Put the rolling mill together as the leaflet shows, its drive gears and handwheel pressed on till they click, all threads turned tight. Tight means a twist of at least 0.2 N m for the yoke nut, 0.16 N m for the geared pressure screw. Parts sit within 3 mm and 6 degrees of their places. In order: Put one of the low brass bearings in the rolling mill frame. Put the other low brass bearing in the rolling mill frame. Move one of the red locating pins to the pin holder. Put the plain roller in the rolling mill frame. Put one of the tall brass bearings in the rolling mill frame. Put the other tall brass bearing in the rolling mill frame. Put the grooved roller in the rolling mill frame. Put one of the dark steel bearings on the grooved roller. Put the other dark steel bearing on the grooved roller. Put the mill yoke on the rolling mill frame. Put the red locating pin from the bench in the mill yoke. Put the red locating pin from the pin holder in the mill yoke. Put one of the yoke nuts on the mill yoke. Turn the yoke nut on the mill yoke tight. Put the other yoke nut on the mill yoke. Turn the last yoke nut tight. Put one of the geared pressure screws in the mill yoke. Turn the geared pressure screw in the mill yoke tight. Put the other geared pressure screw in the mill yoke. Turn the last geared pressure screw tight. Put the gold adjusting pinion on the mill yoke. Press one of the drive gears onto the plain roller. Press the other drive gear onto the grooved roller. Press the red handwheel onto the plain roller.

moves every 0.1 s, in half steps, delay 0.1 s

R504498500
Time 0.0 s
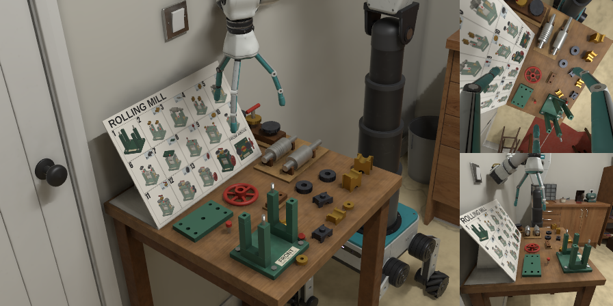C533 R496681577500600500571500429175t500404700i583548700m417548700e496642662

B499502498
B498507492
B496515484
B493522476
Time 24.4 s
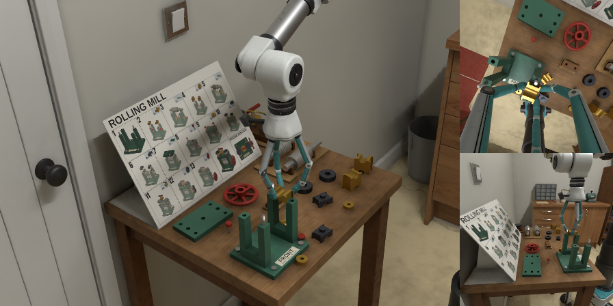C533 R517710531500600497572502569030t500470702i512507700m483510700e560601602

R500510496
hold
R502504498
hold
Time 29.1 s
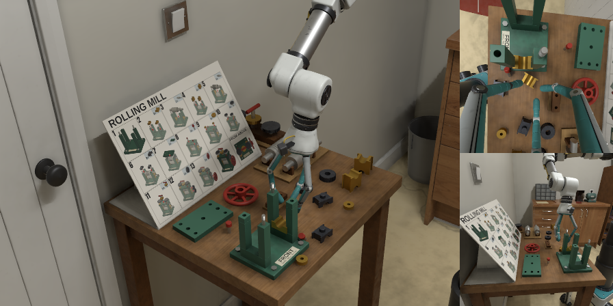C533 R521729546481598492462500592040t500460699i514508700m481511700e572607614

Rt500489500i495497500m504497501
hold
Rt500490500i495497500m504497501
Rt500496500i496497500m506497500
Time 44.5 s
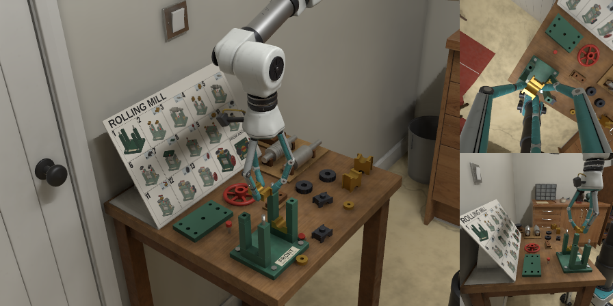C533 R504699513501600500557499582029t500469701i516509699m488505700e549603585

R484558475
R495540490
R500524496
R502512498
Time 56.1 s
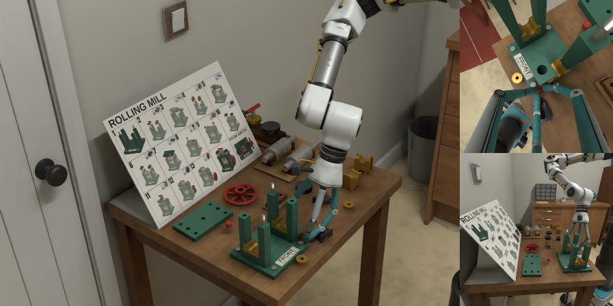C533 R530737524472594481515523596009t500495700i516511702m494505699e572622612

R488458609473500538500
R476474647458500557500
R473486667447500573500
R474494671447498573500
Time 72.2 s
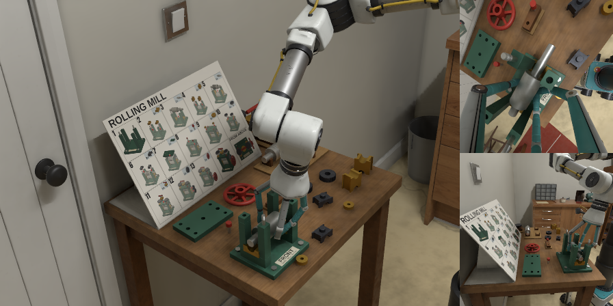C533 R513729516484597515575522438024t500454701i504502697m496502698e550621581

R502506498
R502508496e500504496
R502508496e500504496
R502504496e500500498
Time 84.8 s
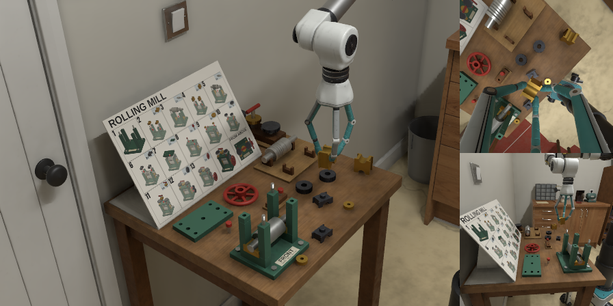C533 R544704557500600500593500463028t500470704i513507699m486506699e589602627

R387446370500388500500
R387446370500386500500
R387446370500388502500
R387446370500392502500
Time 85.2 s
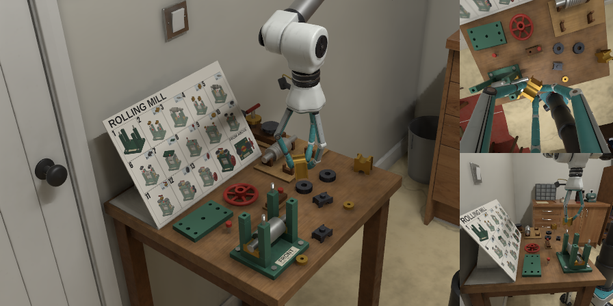C533 R528698540500600500599499515028t500470704i513507699m486506699e572599615

R387450370500402502500
R387460370500412502500
R400496385500428502500
R418534404500444502500
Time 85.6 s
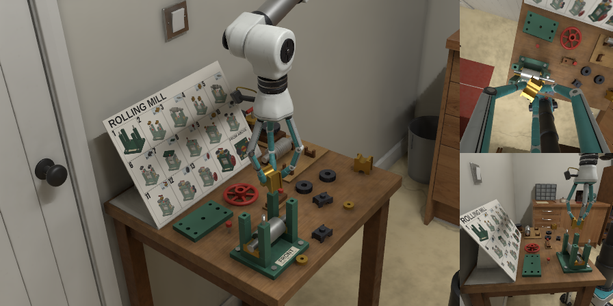C533 R508691518500600500575499566028t500470704i513507699m486506699e553598591

R448556438500464502500
R474558466
R491542487
R500526496
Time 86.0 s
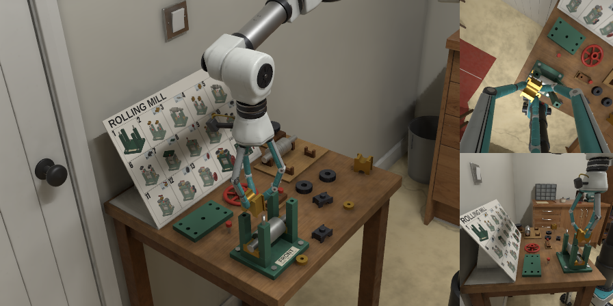C533 R501699511501600501564499577028t500470704i513507699m486506699e548603583

hold
hold
hold
hold
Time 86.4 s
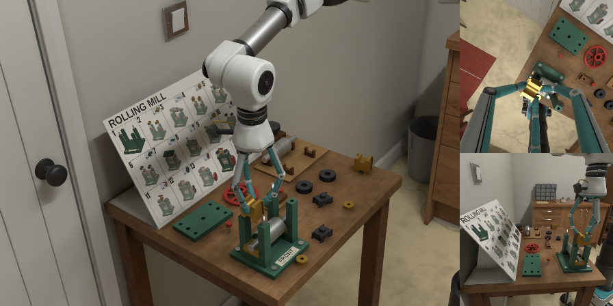C533 R501701511500600500564500577028t500470704i513507699m486506699e548605582

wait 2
R502498498498500502500
R506498500492498505500
R510496503485496511500
R510494501485496511500
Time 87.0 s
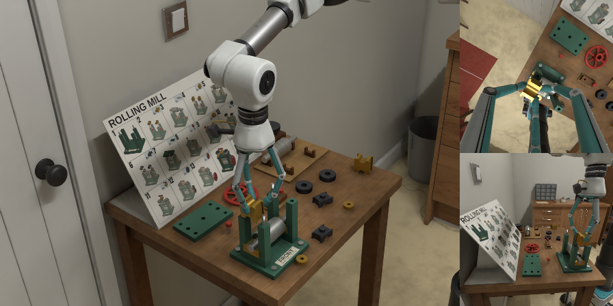C533 R501702511497600497563504577028t500470704i513507699m486506699e550606585

R508494501e512500525
R504500498e505500510
R500506496
R500510496
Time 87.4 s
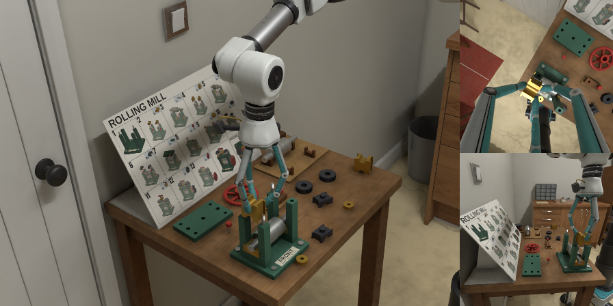C533 R501702511494600493562509578028t500470704i513507699m486506699e551606589

R502512496
R502510496
R502510496
R502508498
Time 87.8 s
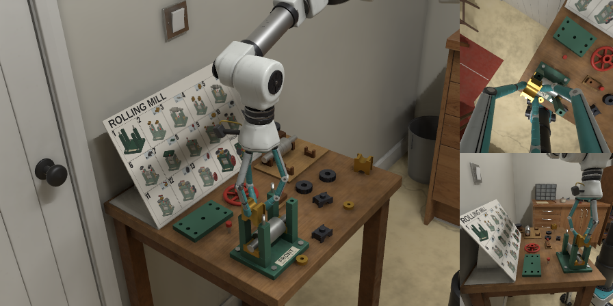C533 R501704511494600493562509578028t500470704i513507699m486506699e551607588

R502510498
hold
hold
hold
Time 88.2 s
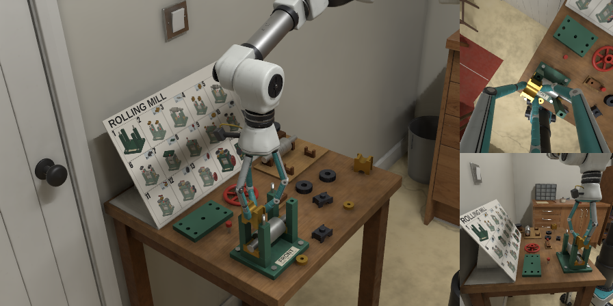C533 R501706511494600493562509578028t500470704i513507699m486506699e551608588

hold
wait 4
R504518496
R504540496
R502560496
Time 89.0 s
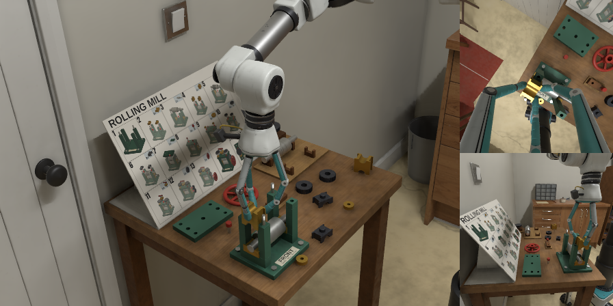C533 R502709511494600493562509578028t500470704i513507699m486506699e551609588

R500568498
R502566496
R504558498
R502538498
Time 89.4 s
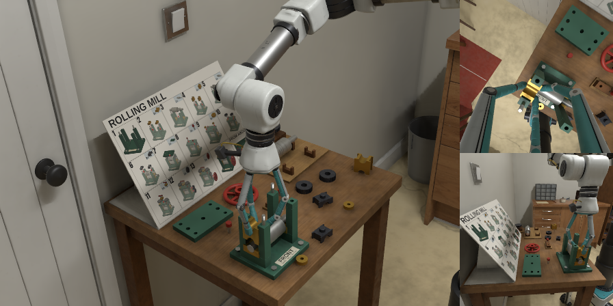C533 R502719511495600493562509578028t500470704i513507699m486506699e551615586

hold
hold
hold
hold
Rt500488499i504502500m498506500
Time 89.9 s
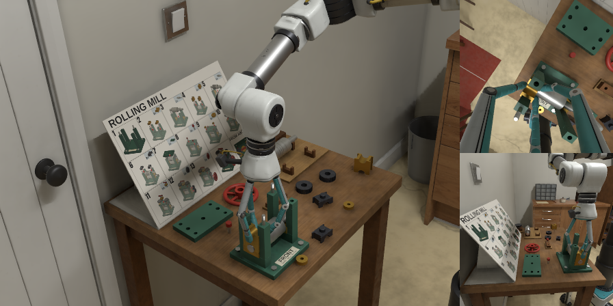C533 R502722511494600493562509578028t500470704i513506699m486506699e551617585

Ri505503500m497508501
Rt500488499i507504500m496511501
R502500496t500487499i503502500m499502500
Rt500496498i499500500m501496499
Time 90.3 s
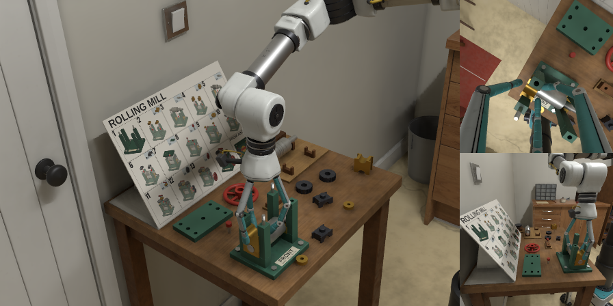C533 R502722511494600493562509578046t500456702i519510699m483515700e551617586

Rt500503498i496499500m502494500
Rt500507498
Rt500505499
hold
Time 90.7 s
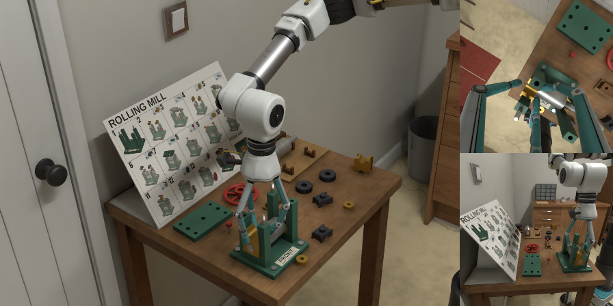C533 R502722511494600493562509578039t500458700i515509699m485509700e551617585

Rt500502500
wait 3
R502474500
R504448502
R506408504
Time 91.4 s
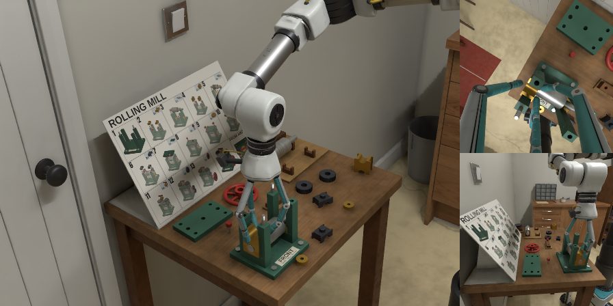C533 R502719511494600493562509578038t500460700i515509699m485509700e551616586

R513380513502498498500
R533380538502496498500e524428556
R559398568e546432583
R584444596502494498500e565452601
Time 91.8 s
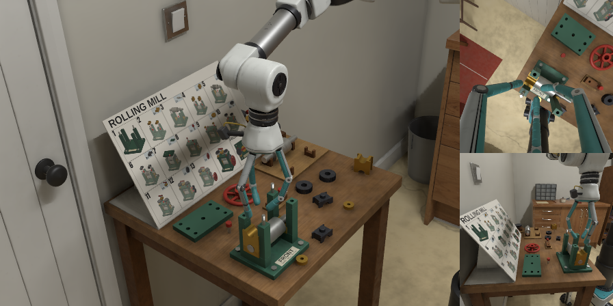C533 R506702516494600493561509579038t500460700i515509699m485509700e554605594

R597484613502494498500
R604516621504492496500
R606528624504490496500
R606534622504490496500
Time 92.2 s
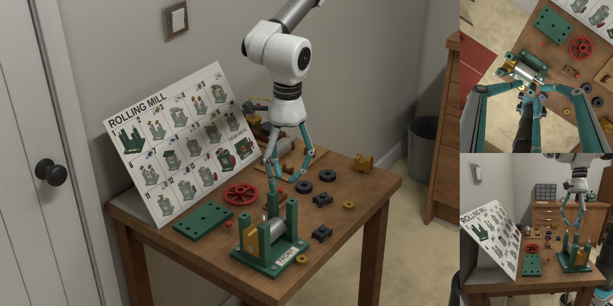C533 R519701532495600494559508581038t500460700i515509699m485509700e564602607

R606536622504490496500
R608538622504490496500e622506589
R608538624506490496500e627504581
R608538624506490496500e633504573
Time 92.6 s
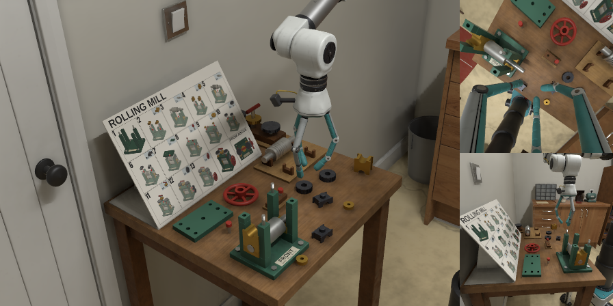C533 R537708555497600496554505584038t500460700i515509699m485509700e586603625

R606536622504490496500e644506568
R606536622504490496500e650504560
R608536622504492496500e655502551
R608536624504492496500
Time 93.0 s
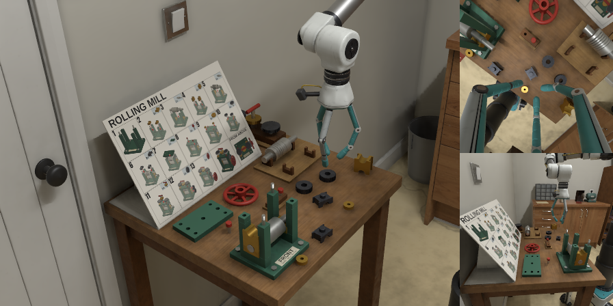C533 R554714574498600498549502587038t500460700i515509699m485509700e609604635

R606536622504492496500
R602536617
R595532609502494498500
R576526587502496498500
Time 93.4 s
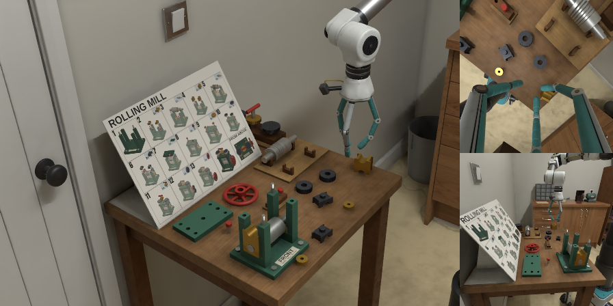C533 R568719591500600499546501589038t500460700i515509699m485509700e627604639

R558518566
R535510539
R519504519
hold
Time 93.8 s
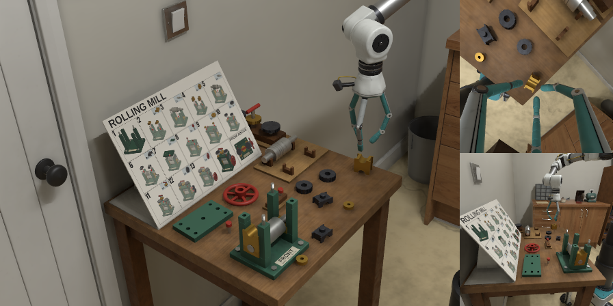C533 R577723602500600500545500589038t500460700i515509699m485509700e644605639

hold
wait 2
Ri498499501m502499500
hold
Ri498499500
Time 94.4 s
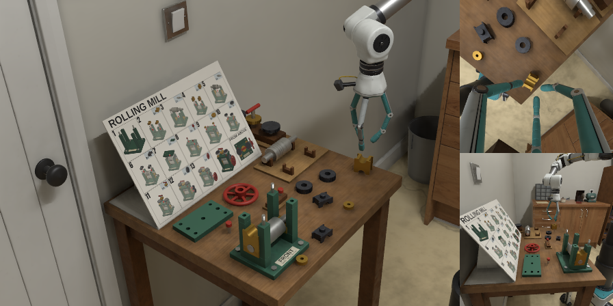C533 R578723603500600500545500589036t500460700i514508700m486508700e644605639

hold
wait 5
R502528494
R502558494
R502576494
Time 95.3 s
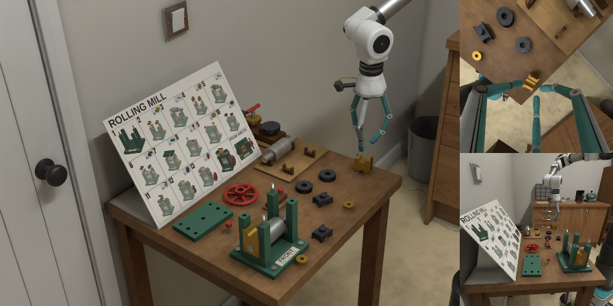C533 R578725602500600500545500589035t500460700i513508700m487508700e644605639

R500576494500500502500
R501556492
R501534490
hold
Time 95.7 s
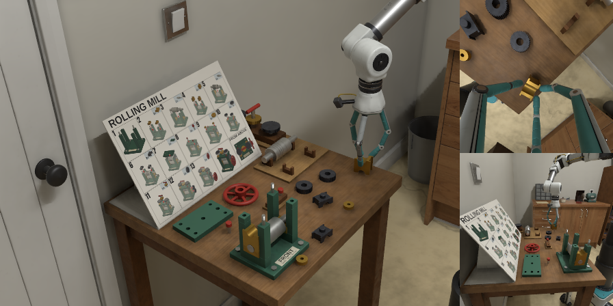C533 R578736602500600500545500589035t500460700i513508700m487508700e637608639

hold
hold
hold
hold
Rt500510501
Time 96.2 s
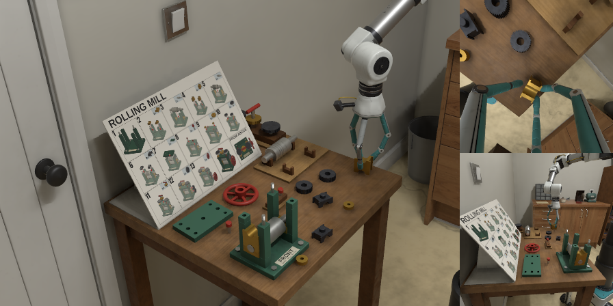C533 R577737601500600500545500589035t500460700i513508700m487508700e636609639

Rt500509502
Rt500509501
Rt500511500
Rt500512500
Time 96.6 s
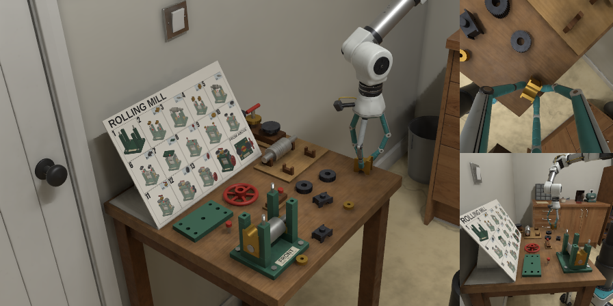C533 R577737601500600500545500589029t500470702i513509700m487509700e636609639

Rm500499500
Ri501496500m500496499
Ri501493499m500493498
Ri501491498m500491497
Ri500489498m500489497
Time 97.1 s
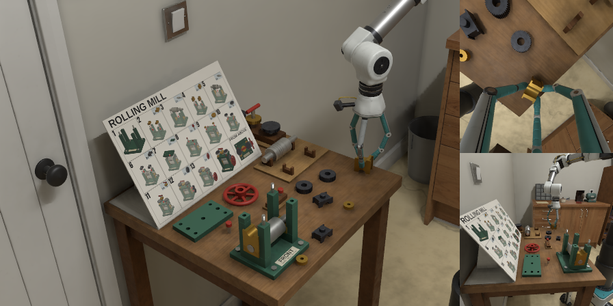C533 R577737601500600500545500589028t500472703i514509700m487509699e636609639

Ri500489498m500488498
hold
hold
R497482492
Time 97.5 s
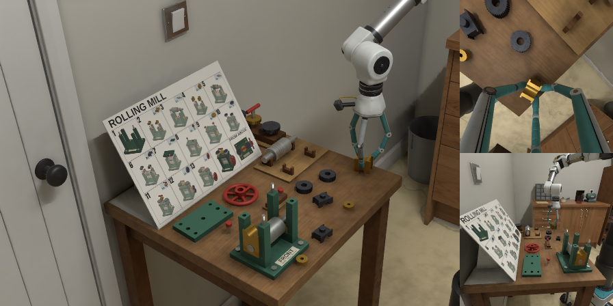C533 R577737601500600500545500589028t500469703i514506699m486506699e636609639

R487462481
R463444453500502500500
R439434424500504500500
R421430400500506500500
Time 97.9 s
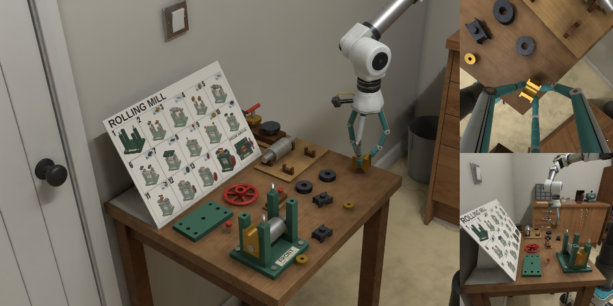C533 R573731596500600500546500589028t500468704i514505699m486505699e633608639

R409428388500508500500
R408428383500510500500
R406428381500512500500e366492469
R406428379500512500500
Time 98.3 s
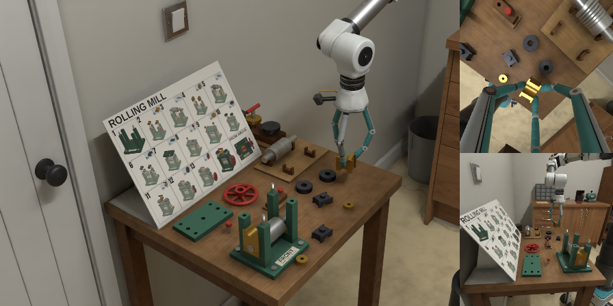C533 R560722582500600500550500587028t500468704i514505699m486505699e619608637

R404428381500514500500
R406428381500514500500
R406428381500514500500
R408428379500512502500e379482430
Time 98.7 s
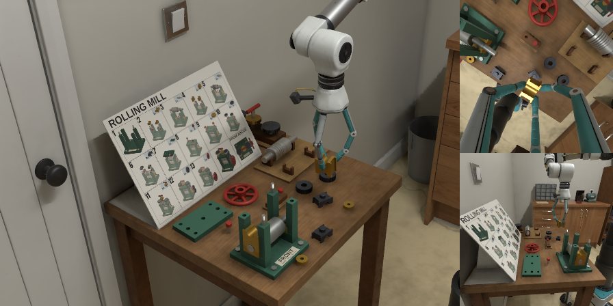C533 R543710561500600500557500582028t500468704i514505699m486505699e591606628

R406428379500512502500e383478424
R404428379500512502500e389474420
R406436381498510502500e398480415
R413456390498508502500
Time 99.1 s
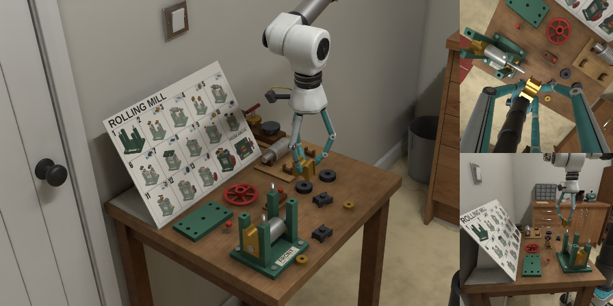C533 R528700543500600500562500579028t500468704i514505699m486505699e572602615

R424482403
R449510430500504500500
R473528460
R489528483500502502500
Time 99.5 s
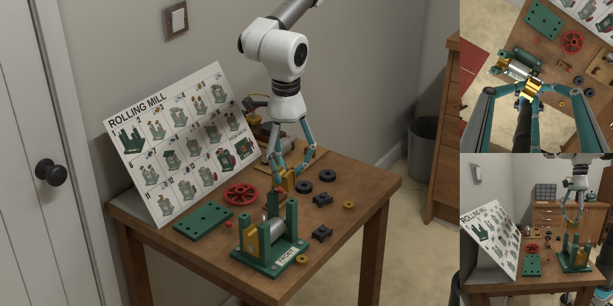C533 R518699531501600500564499577028t500468704i514505699m486505699e563603606

R498520496
hold
hold
hold
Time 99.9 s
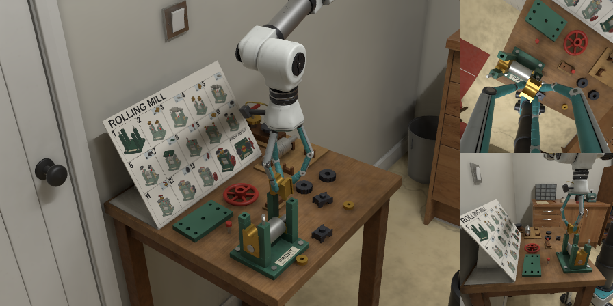C533 R518702531500600500564500577028t500468704i514505699m486505699e561605604

hold
hold
R504496498496500504500
R510496503487498513500
R512496505483498515500
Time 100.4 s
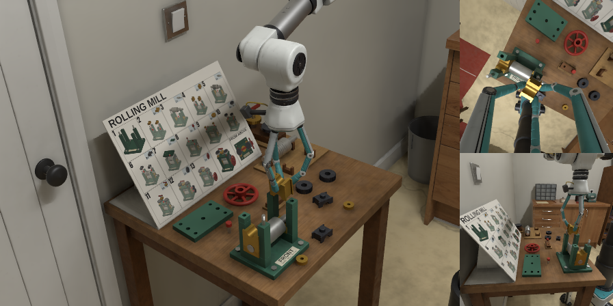C533 R518702530498600498564503577028t500468704i514505699m486505699e563606606

R510496507487500513500
R506498502
R502502498
R500508496
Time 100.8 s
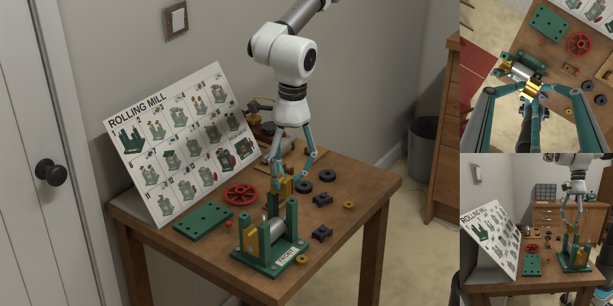C533 R518703531492599492563511577028t500468704i514505699m486505699e567607610

R502510496
R502510496
R502508496
R500508496
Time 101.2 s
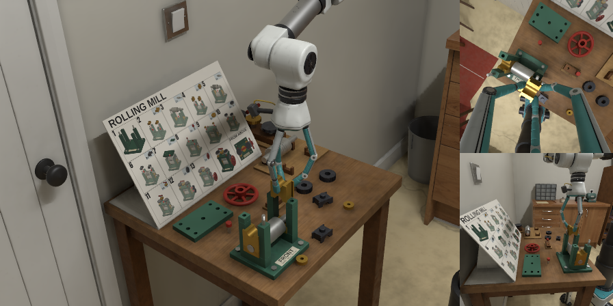C533 R518705531492599492563511577028t500468704i514505699m486505699e567608610

R500508498
R502508498
R502504498
hold
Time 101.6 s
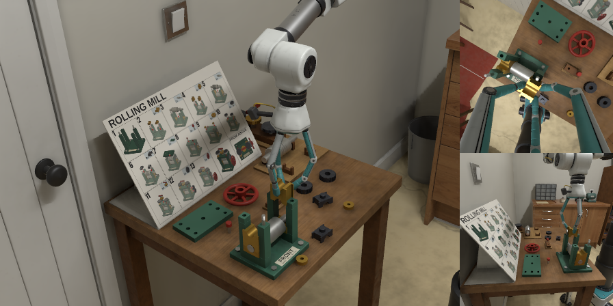C533 R518706531492599492563511577028t500468704i514505699m486505699e567609610

hold
hold
R502516498
R502538498
R502560498
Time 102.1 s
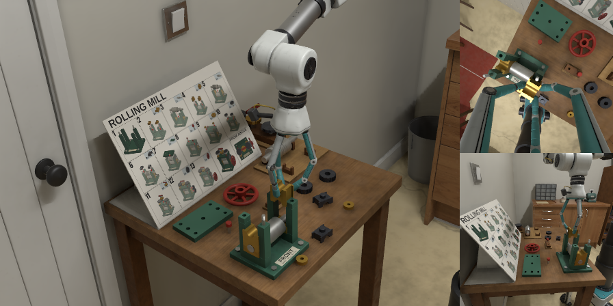C533 R518709531492599492563511577028t500468704i514505699m486505699e567610609

R502568496
R502566496e497532490
R502556496
R502536496
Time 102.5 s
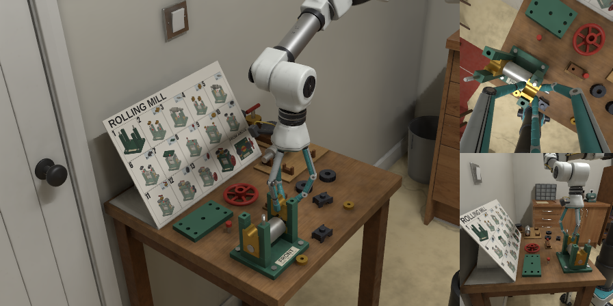C533 R518719531493599492563511577028t500468704i514505699m486505699e567615608

R502518498
hold
hold
hold
Rt500488499i504502500m496502500
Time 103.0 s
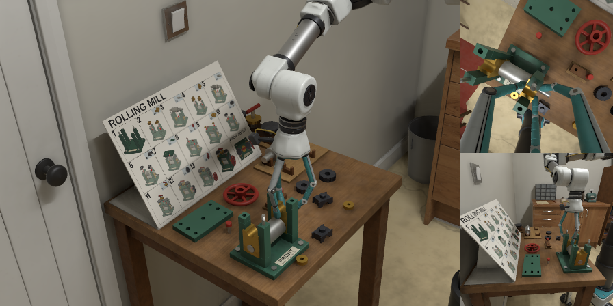C533 R518722531492599492563511577028t500468704i514505699m486505699e566617607

Ri505503500m495503500
Rt500488499i507504500m493504500
R502500498t500488499i502502500m498502500
Rt500497498i498500500m502501500
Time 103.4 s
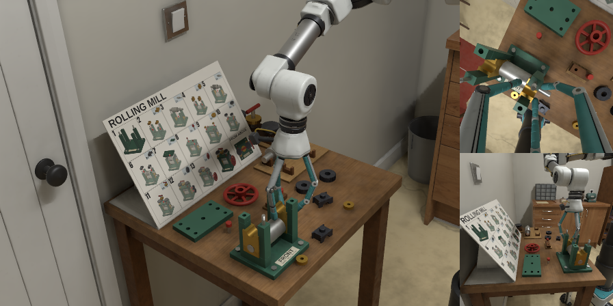C533 R518722531492599492563511577047t500453702i520509699m480508699e566617607

Rt500504498i496500501m504500501
Rt500508498
Rt500506499
Ri499500500m501500500
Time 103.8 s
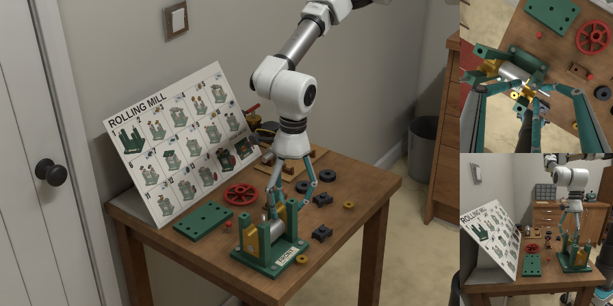C533 R518722531492599492563511577040t500457700i516509700m484508699e566617607

hold
hold
R502474498
R504446500
R504404506500508500500
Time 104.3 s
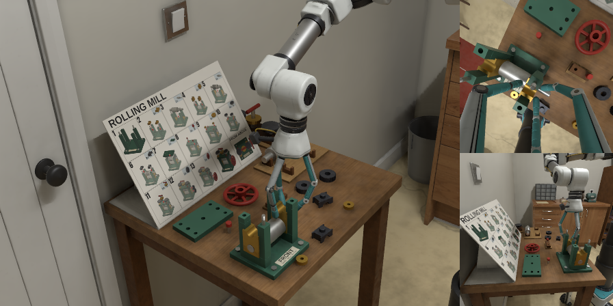C533 R518721531492599492563511577038t500459700i516509700m484509699e566616608

R505378518502518500500
R508386557502536500500
R511418597504554498500e566446567
R517472633504574500500
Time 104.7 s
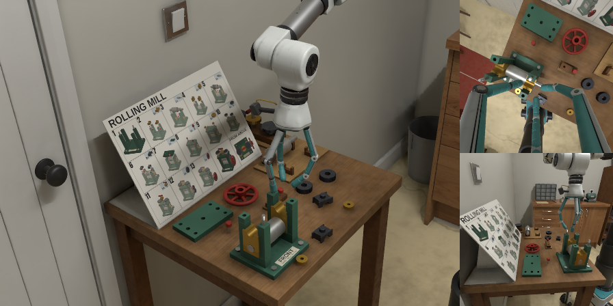C533 R519703539491599494574511566038t500459700i516509700m484509699e572606615

R518514650504588502500
R517542656504598504500
R517554658504604506500
R517558658501608508500
